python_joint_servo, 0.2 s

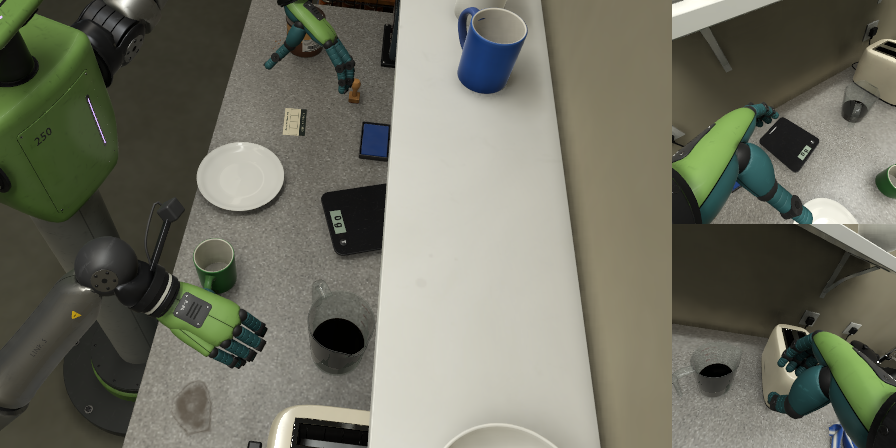R joints 73 48 -42 115 57 -89 61, 571 -193 1218, 21 27 -94, 98 -10 19, 37, tips 15 20 124, 21 72 126, 4 72 125, -12 72 122, -27 76 109. L joints -18 105 47 120 105 -66 58, 446 272 1257, 0 -43 -90, -99 -10 5, 96, tips 15 26 115, 21 -119 115, 4 -120 116, -13 -122 112, -29 -118 91. Camera 798 -484 2040, -18 52 -83, 91 41 6
right.servo_j([1.267, 0.844, -0.740, 2.002, 0.988, -1.546, 1.060])
right.gripper.move(0.037)
right.move_thumb(0.015, 0.020, 0.124)
right.move_index(0.021, 0.072, 0.126)
right.move_middle(0.004, 0.072, 0.125)
right.move_ring(-0.012, 0.072, 0.122)
right.move_little(-0.027, 0.076, 0.109)
left.servo_j([-0.322, 1.837, 0.818, 2.101, 1.830, -1.149, 1.018])
left.gripper.move(0.096)
left.move_thumb(0.015, 0.026, 0.115)
left.move_index(0.021, -0.119, 0.115)
left.move_middle(0.004, -0.120, 0.116)
left.move_ring(-0.013, -0.122, 0.112)
left.move_little(-0.029, -0.118, 0.091)

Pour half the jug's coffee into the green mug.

right.servo_j([1.130, 0.921, -0.696, 2.115, 0.885, -1.448, 1.230])
right.gripper.move(0.021)
right.move_thumb(0.015, 0.029, 0.124)
right.move_index(0.021, 0.064, 0.126)
right.move_middle(0.004, 0.064, 0.125)
right.move_ring(-0.012, 0.064, 0.122)
right.move_little(-0.027, 0.068, 0.109)
left.servo_j([-0.351, 1.693, 0.789, 2.089, 1.874, -1.079, 0.924])
left.move_thumb(0.015, 0.022, 0.117)
left.move_index(0.021, -0.118, 0.116)
left.move_middle(0.004, -0.118, 0.117)
left.move_little(-0.028, -0.118, 0.091)
